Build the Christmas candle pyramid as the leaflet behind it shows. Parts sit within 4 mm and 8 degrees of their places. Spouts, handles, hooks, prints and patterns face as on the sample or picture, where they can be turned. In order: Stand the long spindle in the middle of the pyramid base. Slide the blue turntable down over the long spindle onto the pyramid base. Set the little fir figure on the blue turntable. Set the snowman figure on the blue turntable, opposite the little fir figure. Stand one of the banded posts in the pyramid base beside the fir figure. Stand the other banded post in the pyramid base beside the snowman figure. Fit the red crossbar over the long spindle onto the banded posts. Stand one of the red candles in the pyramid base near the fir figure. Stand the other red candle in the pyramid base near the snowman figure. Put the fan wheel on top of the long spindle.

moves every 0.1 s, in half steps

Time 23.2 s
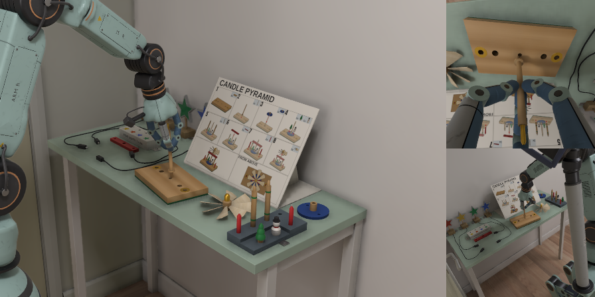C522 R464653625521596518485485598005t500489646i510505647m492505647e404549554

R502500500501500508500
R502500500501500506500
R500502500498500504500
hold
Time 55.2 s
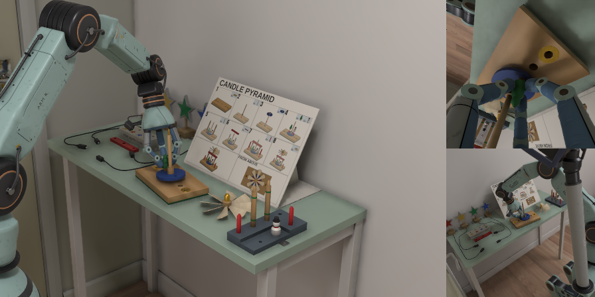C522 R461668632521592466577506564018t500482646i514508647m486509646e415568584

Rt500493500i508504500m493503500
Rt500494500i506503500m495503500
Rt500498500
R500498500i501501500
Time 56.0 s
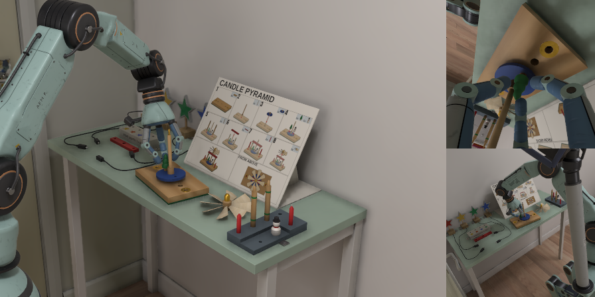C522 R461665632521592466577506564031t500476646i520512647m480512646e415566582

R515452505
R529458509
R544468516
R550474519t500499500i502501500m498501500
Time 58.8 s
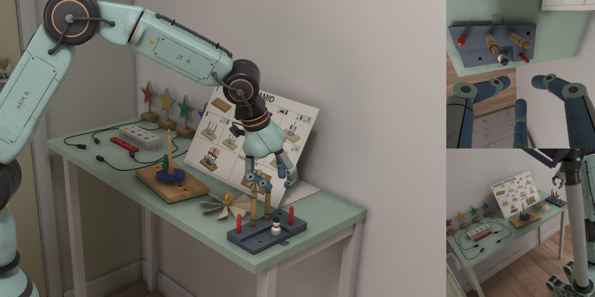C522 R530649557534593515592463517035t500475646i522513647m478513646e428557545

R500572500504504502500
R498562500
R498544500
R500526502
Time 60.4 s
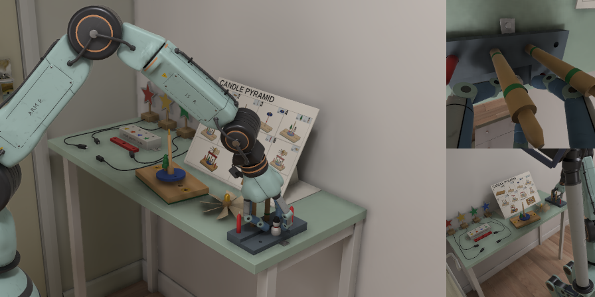C522 R530672557534593516592464514035t500475646i522513647m478513646e437563546

hold
hold
Rt500504500i496497500m503498500
hold
Rt500504500i496497500
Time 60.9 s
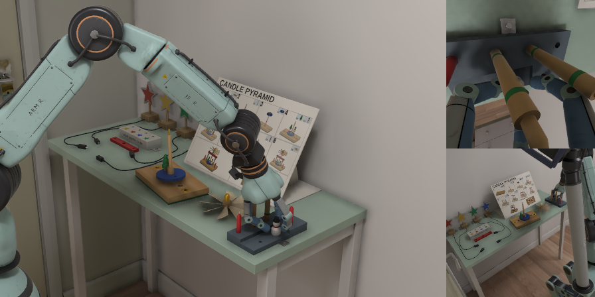C522 R530673557534593516592464514031t500477646i521512647m479512646e438563546

Rt500504500i495498500m503498500
Rt500504500i496498500m503498500
Rt500504500i495498500m503498500
Rt500504501i496497500m503498501
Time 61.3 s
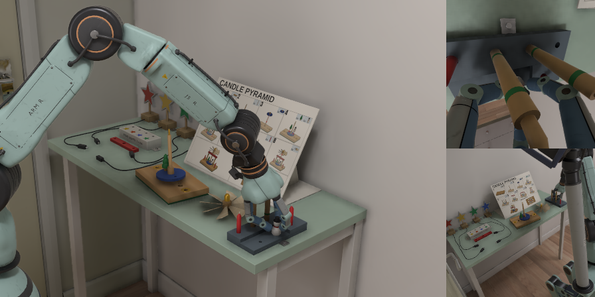C522 R530673557534593516592464514020t500483646i515509647m483510646e438563546

Rt500504501i496497500m503498501
Rt500499500i495497500m504498500
Ri499500500m505497500
Rt500503499i497499499m503498499
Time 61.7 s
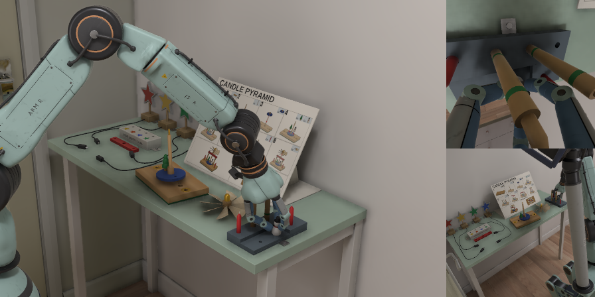C522 R530672557534593516592464514016t500483647i513507648m486508647e437563546

Rt500508498i493496496m506496497
Rt500511497i489494494m510494494
Rt500508497i491495495m508496495
R500498500t500506497i490496495m509496495
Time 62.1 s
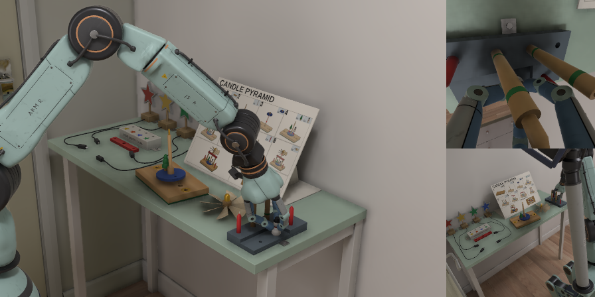C522 R530673557534593516592464514011t500488646i512506647m486507647e437563546

R502492500t500507496i489495494m510495494
R502484500t500506497i490496495m509496495
R500474500i491496496m509496496
R500472500i490495495m510496495
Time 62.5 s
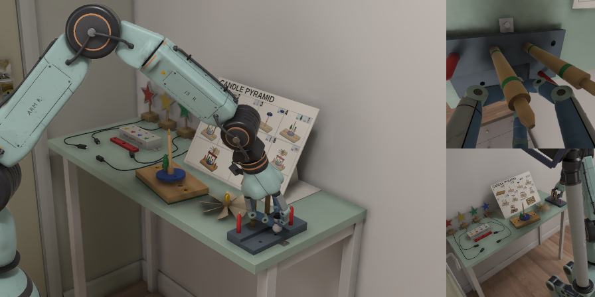C522 R530670557534593516592464514011t500488646i512506646m486507646e436562546

R500478500t500505498i492496496m508497496
R500488502
hold
hold
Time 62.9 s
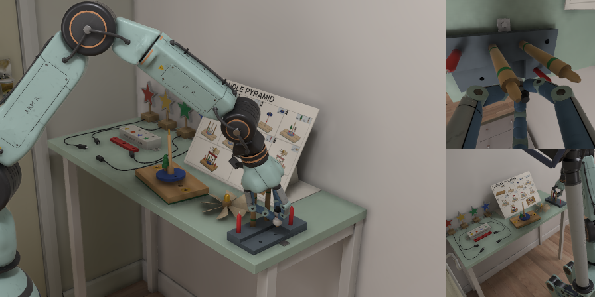C522 R530666557534593516592464514011t500488646i512506647m486507646e435561546

hold
R500488500500496502500
R498476502500492502500
R494454505500488500500
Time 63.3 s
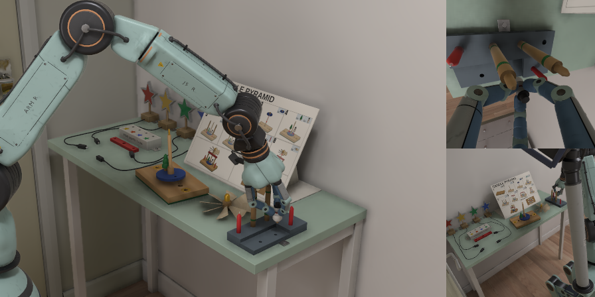C522 R530662557533593517592465518011t500488646i512506647m486507646e434561545

R489434509500482500500
R484418516498474502500
R478414522498468502500
R469424531498464500500i491497495
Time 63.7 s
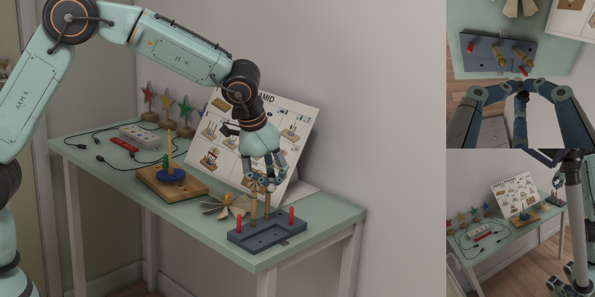C522 R525644562528593523586465537011t500488646i512506647m486507646e427556545

R464442536500464502500t500506497i489496494m509496495
R460456542500464502500t500507497m511495495
R457470547498462502500i488495494
R451482549498462502500t500504498i492497496m508497497
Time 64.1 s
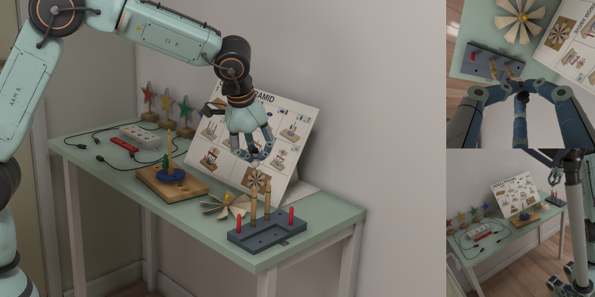C522 R516636571520594529572466560010t500489646i511506646m486507646e420553546

R451490549500464502500t500504498i491496496m509496496
R451496551500462502500i492497496
R451502551498462502500m509496496
R449506554498462500500
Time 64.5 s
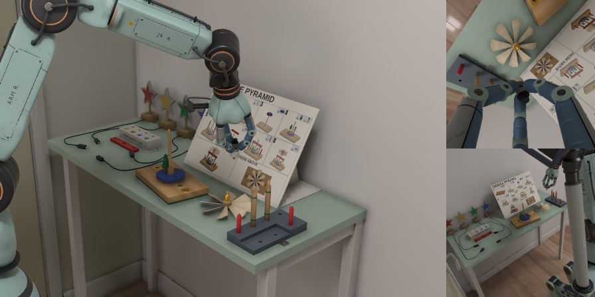C522 R506635581511594532555467577011t500488646i511506646m486507647e416551547

R449508552500464500500
R449512552500464502500
R451516551498464502500
R453520551498462500500
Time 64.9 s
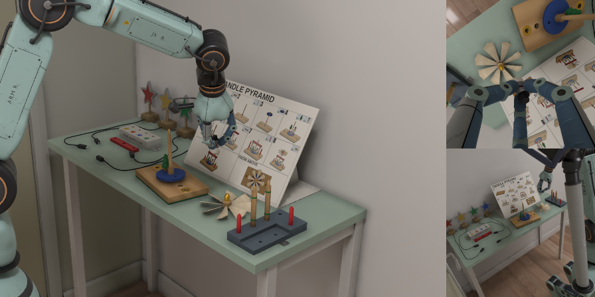C522 R493638595501595532528469591011t500488646i511506646m486507647e413550549

R451526551500462500500
R451532551500462500500
R453534549498464500500
R453540549498464500500
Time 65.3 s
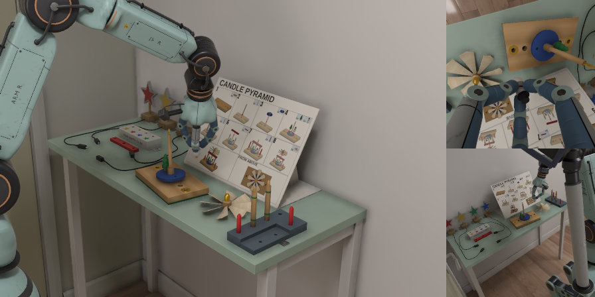C522 R482645606492595530501470595011t500488646i511506646m486507647e414551552

R453544549498464500500
R453544551500462500500
R455542547500464500500
R462546538500472500500
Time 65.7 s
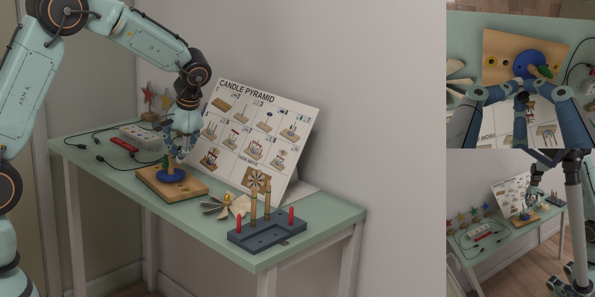C522 R471655616484595526475471592011t500488646i511506646m486507647e416554557

R475544527500480500500
R487538513
R496528504500496500500
R500514500
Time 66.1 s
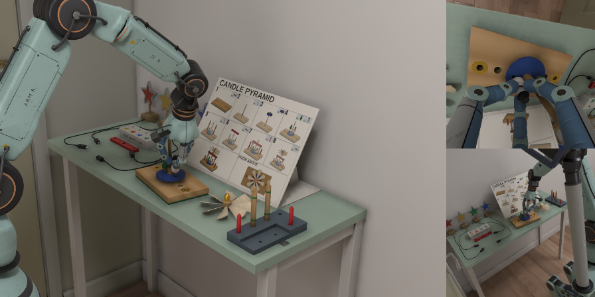C522 R468663619482595525468471590011t500488646i511506646m486507647e419556560

hold
hold
hold
Rm509497496
R500500500
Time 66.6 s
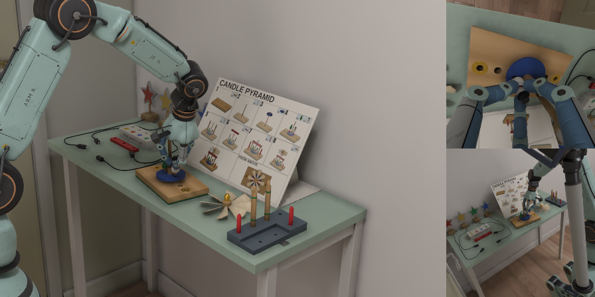C522 R468663619483595525468471590011t500488646i511506646m486507647e419556560

R498502500502500498500
R498506500504500496500
R500510498503502494500
R502510496504502498500
